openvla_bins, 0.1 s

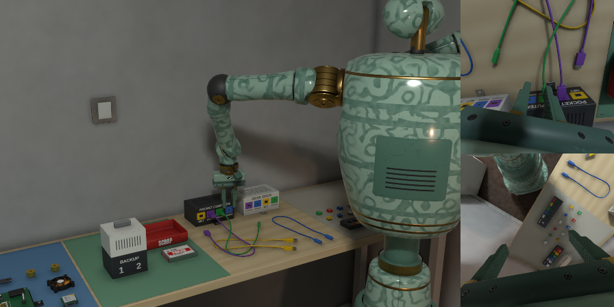R 536 -86 1856, 1 96 28, -96 -7 27, 110. L -4 180 1966, 1 95 30, -99 5 -14, 25. Base. Camera 812, -1 -96 -28

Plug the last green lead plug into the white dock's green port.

128 128 128 128 128 128 255 138 129 129 128 144 132 58 128 128 128
